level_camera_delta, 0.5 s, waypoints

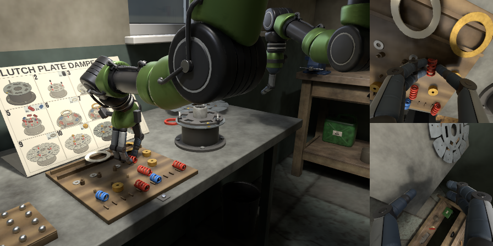R 280 199 1046, -16 79 59, -20 -61 76, 60, tips 0 -39 145, 12 38 146, -12 38 146. L -154 328 698, 0 100 0, 47 0 88, 17, tips 0 18 146, 12 -16 147, -12 -16 147. Base. Camera 347, 0 32 95, 100 1 0

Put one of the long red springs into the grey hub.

R500500500500499500501t500500499i500500500m500500500 L522458514497518501483t500492497i500506498m500506498 B500500500
